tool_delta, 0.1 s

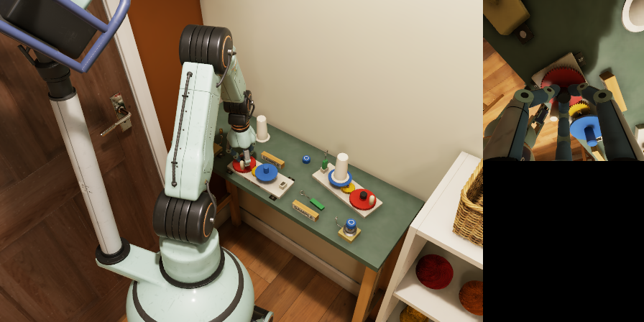R -74 1058 1009, 0 100 0, 98 0 -20, 15, tips 0 -15 146, 14 8 145, -13 8 146. Camera 1100, -6 73 69, 100 8 0

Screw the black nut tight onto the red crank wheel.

R499501500500500500487t500501500i499500500m501500500
